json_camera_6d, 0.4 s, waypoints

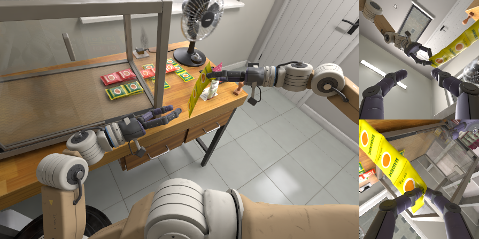R 106 -137 595, -96 -7 28, -28 0 -96, 0, tips 0 -3 147, 0 14 151. L -20 -26 518, 87 -40 29, -40 -21 89, 40, tips 0 29 146, 0 -28 147. Camera 674, 14 -64 -76
{"right": {"position": [0.106, -0.137, 0.595], "rotation": [-0.063, 0.998, 0.022, -0.277, 0.004, -0.961], "gripper": 0.000, "thumb": [0.000, -0.003, 0.147], "index": [0.000, 0.014, 0.151]}, "left": {"position": [-0.020, -0.026, 0.518], "rotation": [0.298, 0.891, 0.342, -0.396, -0.211, 0.894], "gripper": 0.040, "thumb": [0.000, 0.029, 0.146], "index": [0.000, -0.028, 0.147]}}

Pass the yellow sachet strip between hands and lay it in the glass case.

{"right": {"position": [0.083, -0.102, 0.568], "rotation": [-0.016, 0.987, 0.158, -0.050, 0.157, -0.986], "gripper": 0.000, "thumb": [0.000, 0.009, 0.141], "index": [0.000, -0.014, 0.137]}, "left": {"position": [-0.020, -0.026, 0.518], "rotation": [0.298, 0.891, 0.342, -0.396, -0.211, 0.894], "gripper": 0.040, "thumb": [0.000, 0.029, 0.146], "index": [0.000, -0.028, 0.147]}}
